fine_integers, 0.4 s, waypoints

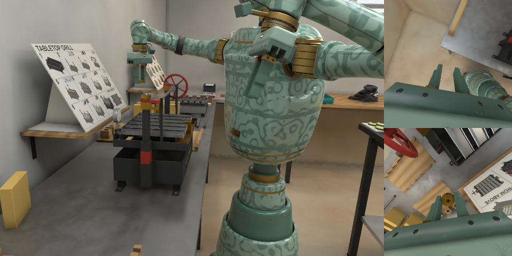R 402 -399 315, 1 -1 -100, 85 53 1, 29. L 400 431 391, 37 0 -93, -32 -94 -13, 28. Base. Camera 769 944 484, -41 -87 -27, -91 41 3
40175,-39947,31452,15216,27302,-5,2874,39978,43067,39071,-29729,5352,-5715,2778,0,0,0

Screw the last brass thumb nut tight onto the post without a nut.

34080,-30553,37233,9325,29923,122,0,40001,43071,39126,-29731,5350,-5730,2778,0,1,-1
